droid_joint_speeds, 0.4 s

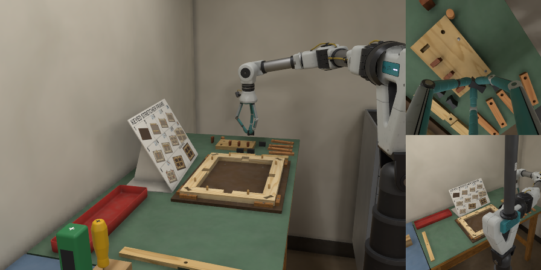R joints 93 84 -104 64 -89 79 -30, 429 -699 82, -2 -7 -100, -98 -18 4, 9, tips 0 -10 198, 9 5 199, -10 6 199. Torso joints 419. Base. Camera 446 1044 556, 11 -96 -27, -99 -11 -2

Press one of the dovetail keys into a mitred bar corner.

[0.18, -0.34, -0.23, 0.26, -0.13, 0.00, 0.27, 1.00, 0.000, 0.000, 0.000, 0.000, 0.000, 0.000, 0.000, 0.000, 0.000, -0.001, 0.000, 0.000, 0.000]
